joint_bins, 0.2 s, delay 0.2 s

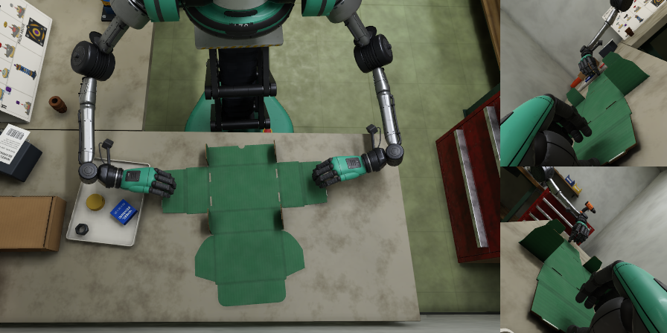R joints 32 49 -26 72 124 -79 -100, 495 -251 36, 14 53 -83, 2 84 54, 29, tips 15 22 125, 21 66 125, 4 66 125, -12 67 122, -28 69 109. L joints 28 42 -16 76 114 -81 -94, 497 225 37, 14 -53 -84, -2 84 -54, 27, tips 14 -23 125, 21 -66 126, 4 -66 125, -12 -66 122, -28 -69 109. Torso joints 235. Base. Camera 831 -54 1111, -33 5 -94, 8 100 3

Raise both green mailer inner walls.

128 128 128 128 129 127 128 37 128 129 128 128 128 128 128 128 128 128 128 128 128 128 128 128 127 129 127 129 127 127 33 128 126 127 128 128 128 128 128 128 128 128 128 128 128 128 128 128 128 128
